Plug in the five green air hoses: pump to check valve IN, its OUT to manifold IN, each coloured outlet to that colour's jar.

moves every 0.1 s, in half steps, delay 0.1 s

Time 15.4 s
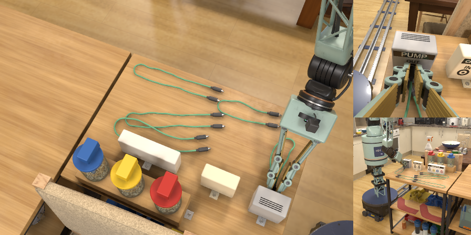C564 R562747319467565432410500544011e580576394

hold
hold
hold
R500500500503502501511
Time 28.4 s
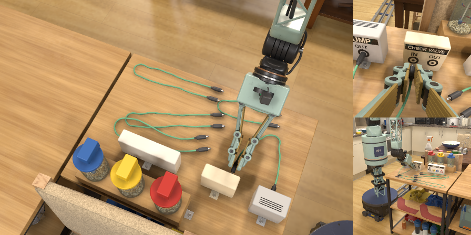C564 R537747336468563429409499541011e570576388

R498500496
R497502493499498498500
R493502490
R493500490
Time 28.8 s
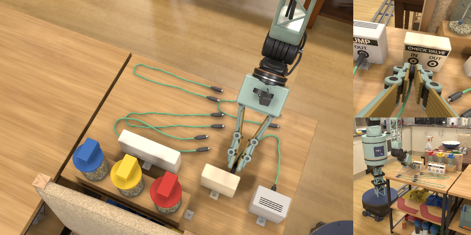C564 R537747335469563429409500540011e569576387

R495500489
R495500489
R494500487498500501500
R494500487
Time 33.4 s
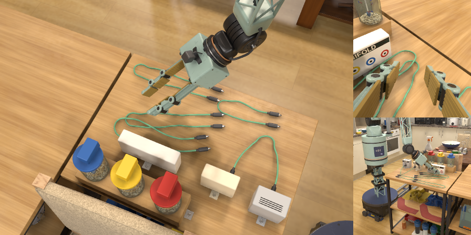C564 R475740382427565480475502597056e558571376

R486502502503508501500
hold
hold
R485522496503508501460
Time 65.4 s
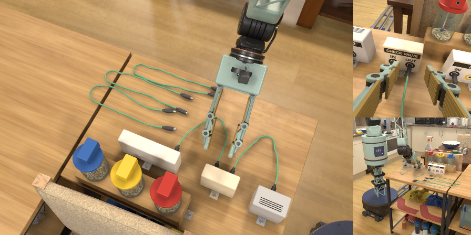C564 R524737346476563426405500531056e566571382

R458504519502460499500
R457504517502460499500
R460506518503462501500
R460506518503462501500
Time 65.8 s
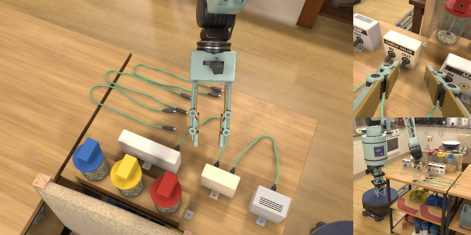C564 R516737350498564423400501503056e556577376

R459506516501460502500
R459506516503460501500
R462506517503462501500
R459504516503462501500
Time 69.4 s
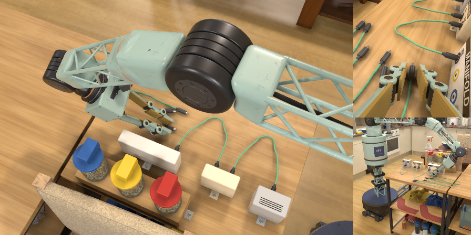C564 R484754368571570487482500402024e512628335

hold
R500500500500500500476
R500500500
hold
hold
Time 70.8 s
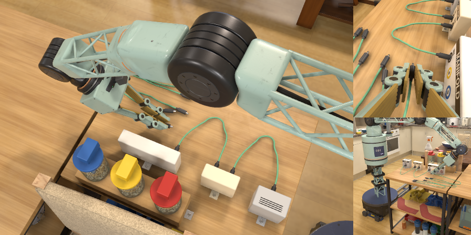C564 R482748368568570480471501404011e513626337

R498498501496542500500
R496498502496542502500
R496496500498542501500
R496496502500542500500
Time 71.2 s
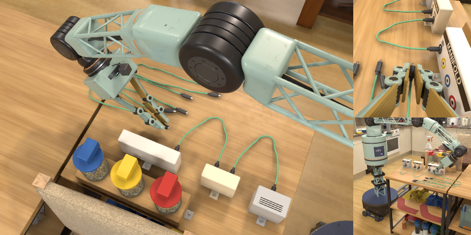C564 R481747368560570461445500416011e518630347

R496498502498542501500
R496496502498542501500
R496496502499542503500
R496496502499542503500
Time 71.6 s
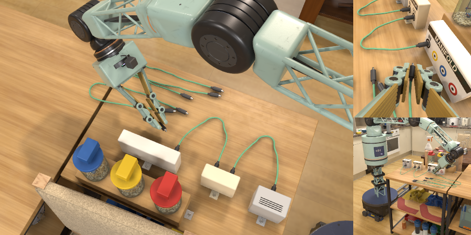C564 R480747368547570445423501436011e523628355

R496496502499542503500
R496496502501542502500
R497496499501542502500
R497496499501542502500
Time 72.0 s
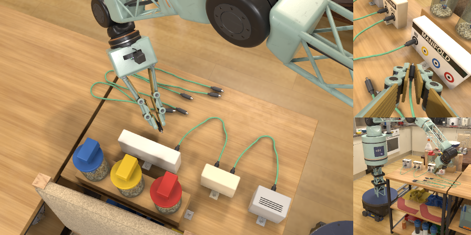C564 R479746368529570434408501460011e530620363

R498496501501542502500
R498496501500542500500
R497496499500542500500
R499496498501540502500
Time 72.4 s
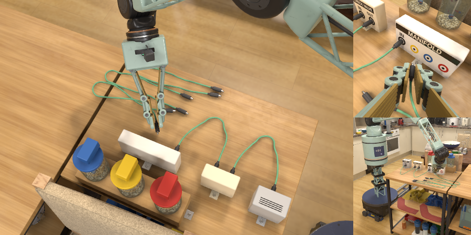C564 R479745368508570429401501489011e537609369

R501496497501540502500
R500496496501540502500
R502498495500540500500
R501500493500538500500
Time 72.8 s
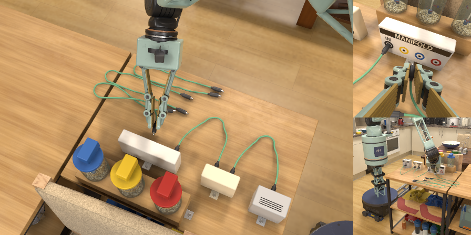C564 R478745367487570430402500518011e543597373

R500502489500536500500
R496508482502526499500
R491512475502514499500
R491510480
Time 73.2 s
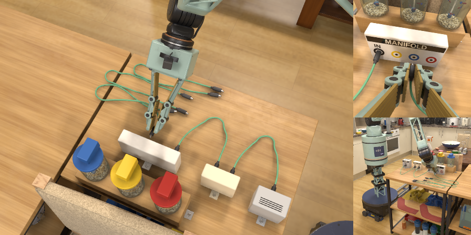C564 R478746364471570435408499540011e548588374

R496506491499500498500
hold
R501500502
R500500500
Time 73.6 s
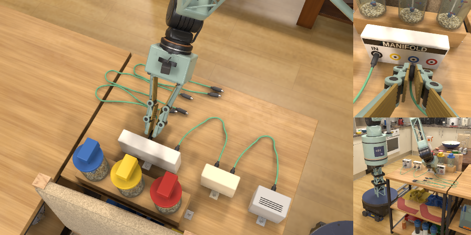C564 R477747362471570435409500541011e546588373

R498500496499502503500
R497500493
R497500493
R496498495
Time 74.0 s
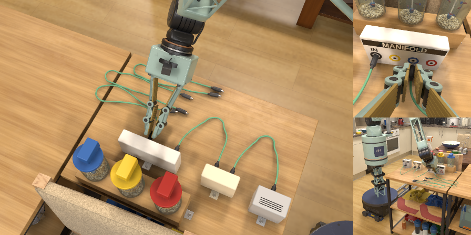C564 R477747361470569435409499542011e547588373

R497500493
R495500489498500501500
R494500487
R494502487496500502500
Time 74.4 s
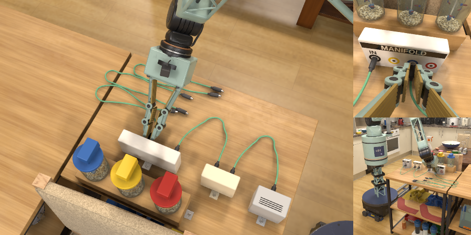C564 R476747360470569434409499542011e546588372

R494502485
R492502482496500502500
R492502482496500502500
R490502478495500502500
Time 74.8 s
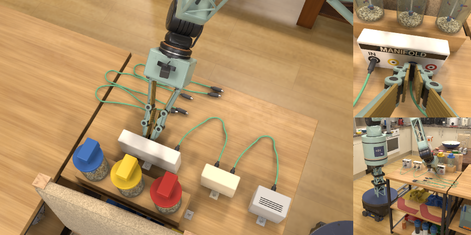C564 R476747359469569434409499542011e545588372

R490504476
R489504474493500503500
hold
R490504478495500502500
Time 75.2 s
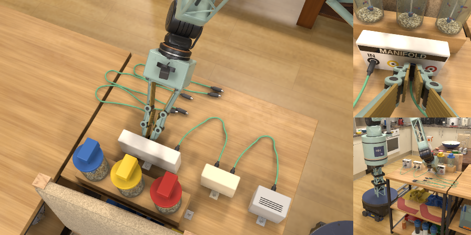C564 R475747358469568433409499542010e545589372

R494502487498500501500
R498500495500500500500
R502498499500500500500
R503498503500500500500
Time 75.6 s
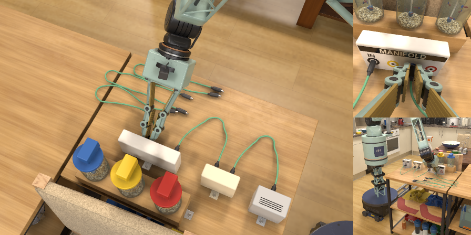C564 R475747358470569434409500541010e545588371

hold
R501500502
hold
hold
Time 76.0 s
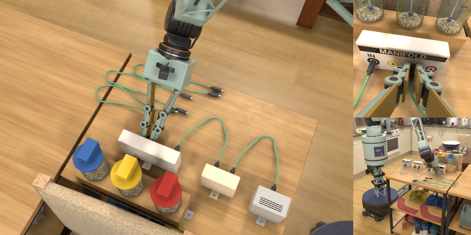C564 R475747358470569434409500541010e545588371

R503498503500500500511
hold
R502498504502500499500
hold
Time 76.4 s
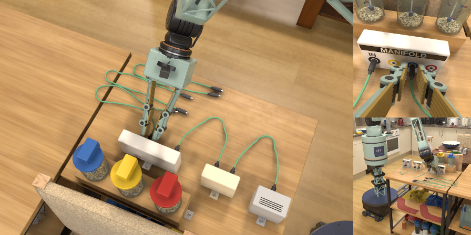C564 R476747359469569434409500542022e545588372

R502492505
R510474518
R514456533500496500534
R517448543500486500500
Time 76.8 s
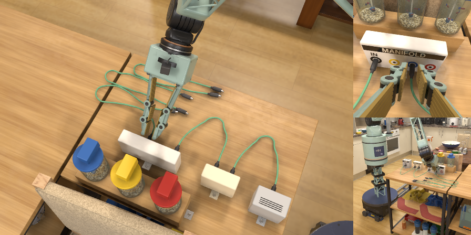C564 R477743361470569434409499541022e546586372

R512460543500476500500
R505482531500468500500
R499500518499462498500
R497506512499460498500
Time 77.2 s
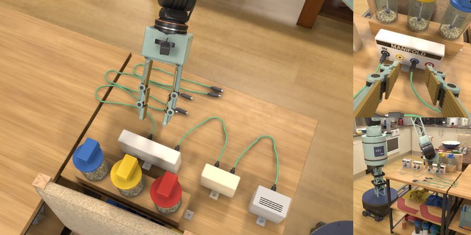C564 R479737369481569430403499525056e548586374

R497506512500460500500
R498506514500460500500
R497506512500462500500
R497506512500462500500
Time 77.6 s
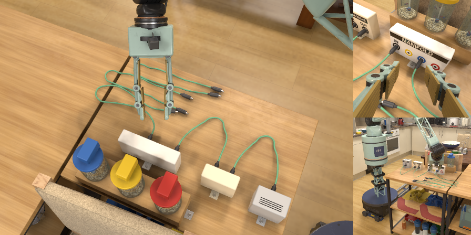C564 R478737372502570428400500496056e542598372

R499504512500462500500
R499504512500460500500
R499506512500460500500
R497506512500462500500
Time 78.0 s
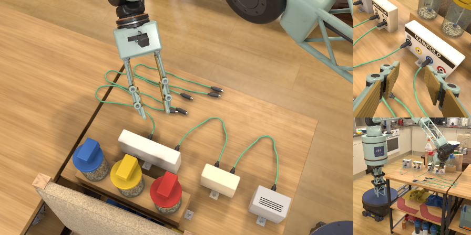C564 R478737375521570432405499469056e536611369

R498506510502462499500
R500504511502460499500
R498504510500460500500
R499508512499460498500
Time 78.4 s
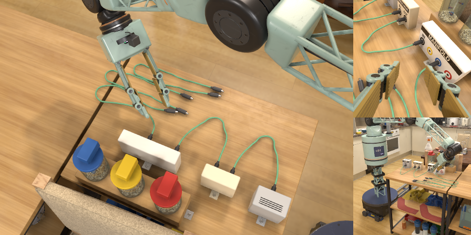C564 R478738377539571441417499444056e530624363

R499506512501460497500
R500506509501460497500
R500504509500460500500
R500504511500460500500
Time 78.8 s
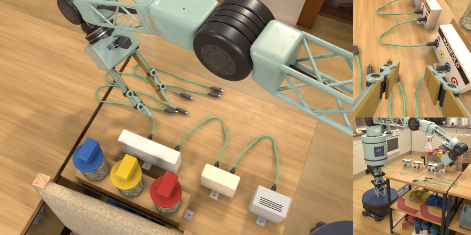C564 R477739380553571454435499424056e524637357

R500504511501460497500
R500506511501460497500
R500506509502460499500
R500504511502460499500
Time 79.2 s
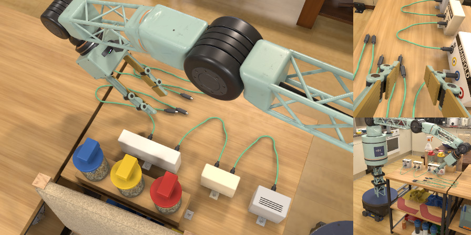C564 R477740382563571470458498409056e520643350

R498502510502466499500
R499504507502474499500
R500500504503484501500
hold
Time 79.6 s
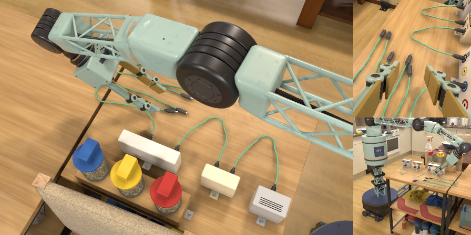C564 R478740384569571484478499402056e516640344

hold
hold
hold
R501528497500496500464
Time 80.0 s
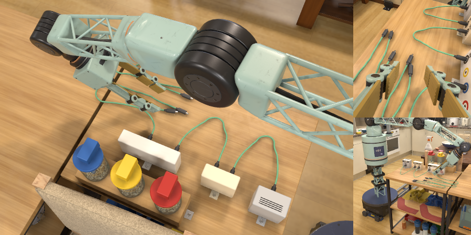C564 R477740384569571486480500402056e515637343

R505554496500494500500
R513566494
R518552496503498501500
R517534499
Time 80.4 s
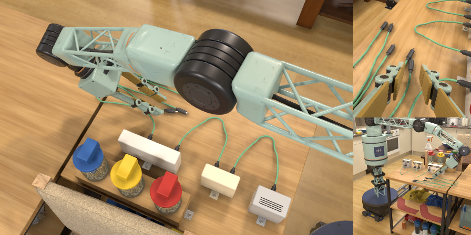C564 R479750383569571487482500402027e515642342

R513518501
R515508500
R517500499
R516500497
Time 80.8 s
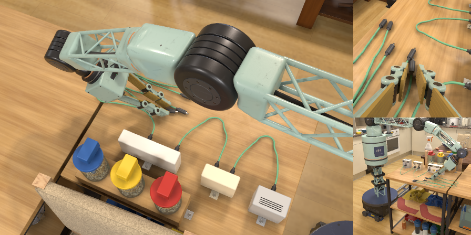C564 R483754383569571488483500402020e515639342

R513500499
R506500499
R504500500
R502500499
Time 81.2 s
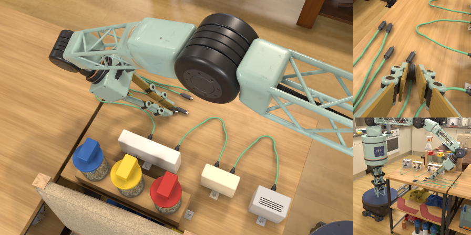C564 R485754383569572488483500402020e515633343

hold
hold
R500500500500500500480
hold
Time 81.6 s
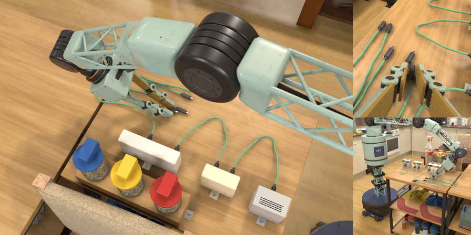C564 R485754383569572488483500402020e516633343

hold
hold
hold
hold
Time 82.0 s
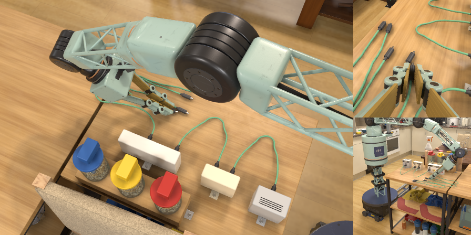C564 R485754383569572488483500402011e516633343

hold
hold
R491474500500504500500
R482448499500510500500
R475436498498524501500
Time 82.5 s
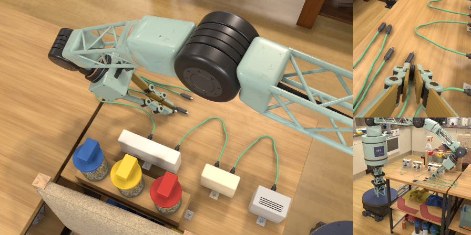C564 R484751383569572487481501402010e516632343

R476446495497534499500
R478452494497542499500
R482452493497542499500
R482452493497542499500
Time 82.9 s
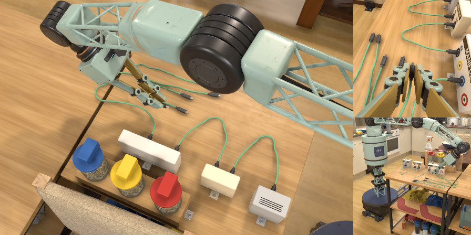C564 R479739382563572472459501409010e518632347

R479452492495542498500
R479452492495544498500
R479454492496544500500
R478454490498542501500
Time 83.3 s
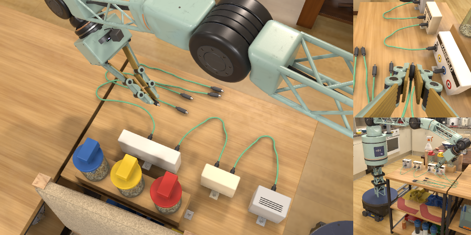C564 R474729380553572455434501425010e522634354

R477458488498542501500
R476458486498542501500
R476462486498544501500
R476464484499544503500
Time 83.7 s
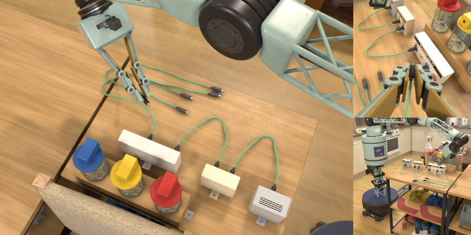C564 R469720378538572441415501447010e527624360

R474468481499542503500
R472470477499542503500
R472474475501542502500
R472478471501542502500
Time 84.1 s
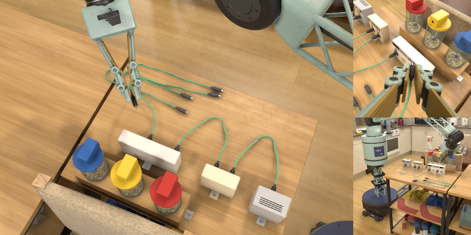C564 R464714373519571432404501474010e531608363

R470482467501542502500
R469488465501542502500
R470492463501542502500
R471494458501542502500
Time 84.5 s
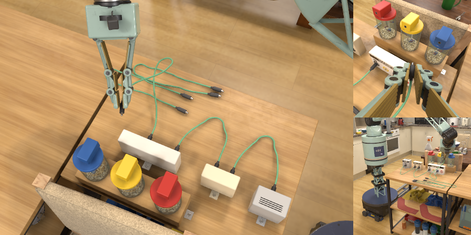C564 R458711366499571430400501503010e536591362

R470494456503542501500
R468496457503540501500
R470496456503536501500
R474498457502526499500
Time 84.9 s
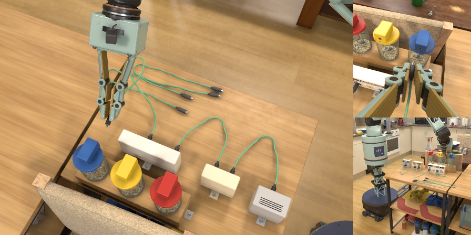C564 R451711357478571433405500531010e539575358

R480498459502516499500
R487500475
hold
R498500501498500501500
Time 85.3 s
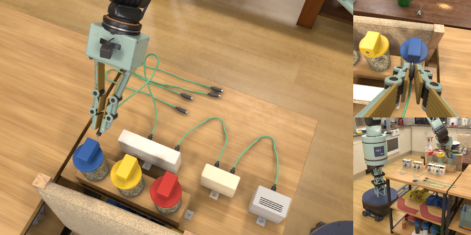C564 R448710350472572437409500541010e539567353

R500500500
hold
hold
R500500500
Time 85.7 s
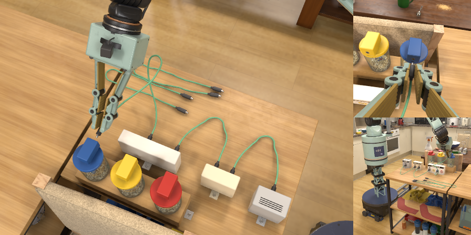C564 R448710351471572436409500541010e539568353

hold
hold
hold
hold
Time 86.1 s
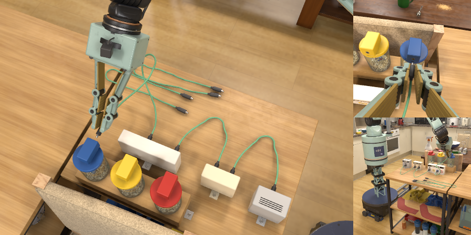C564 R448710351472572436409500541010e539568353

hold
R498500496500502500500
R496500491500504500500
R496500491
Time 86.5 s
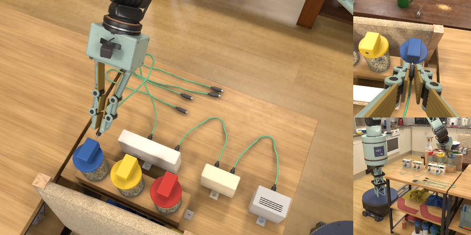C564 R447710350471571436409500542010e539567353

R497498493
R497498493
R495500489
R494502487498500501500
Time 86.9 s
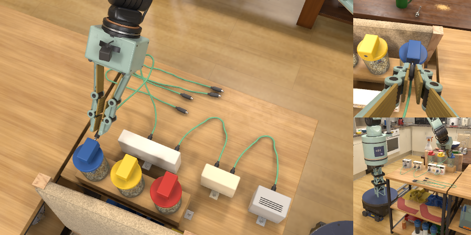C564 R447710348470572437409500542010e539566352

R494500485496500502500
R493500484
R492502482495500502500
R491504480
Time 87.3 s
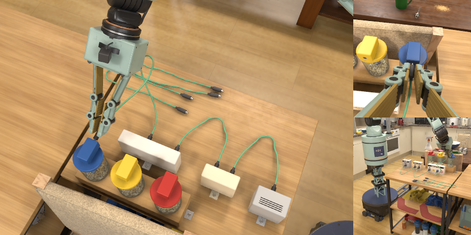C564 R446710347470571437409500542010e538566351

R490504476495500502500
R488504473495500502500
R486504469493500503500
hold
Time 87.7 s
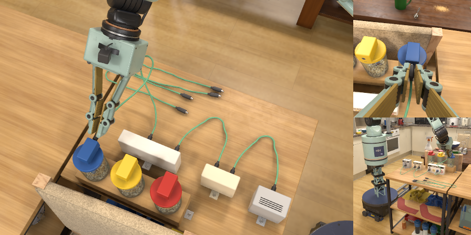C564 R446711347469571436410500543010e538567351

R491504474
R494502487498500501500
R498500495500500500500
R500500500500500500500
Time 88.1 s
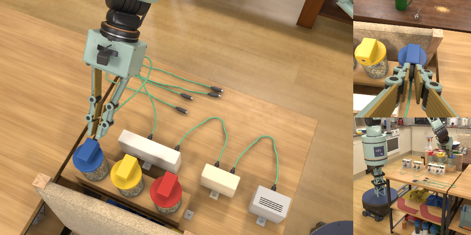C564 R445710346470571436409500542010e538567351

R503500503498500501500
R503500503498500501500
hold
hold
